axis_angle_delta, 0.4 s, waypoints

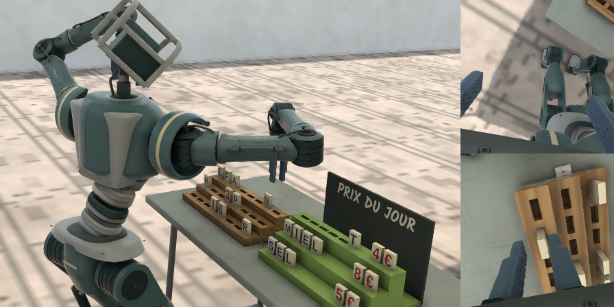R 429 -252 190, 0 0 -100, -95 31 1, 25. L 268 278 434, 1 0 -100, 0 -100 0, 110. Base. Camera -1053 -1325 846, 72 62 -31, 66 -75 4

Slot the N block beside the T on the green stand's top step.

right position: 1.1 3.8 -6.3; rotation: 0.33 -0.92 0.21 0.1
left position: 0.0 0.0 0.0
base: 0.0 0.0 0.0
